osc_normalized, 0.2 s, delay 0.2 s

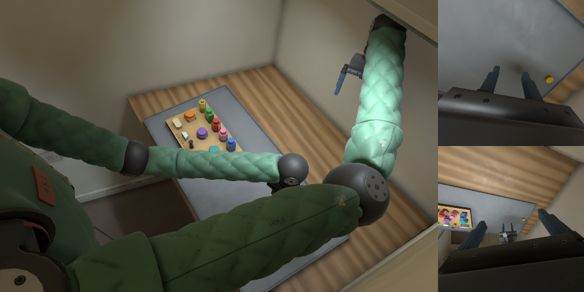R 974 -128 367, -24 -12 -96, 35 -93 3, 110. L 670 -170 106, 0 0 -100, 14 -99 0, 48. Camera 233 -410 1085, 34 46 -82, 79 -61 -1

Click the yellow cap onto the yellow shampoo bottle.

[0.000, -0.001, 0.000, 0.000, 0.000, 0.000, -1.00, -0.033, -0.285, -0.073, -0.006, 0.001, -0.066, 0.13]
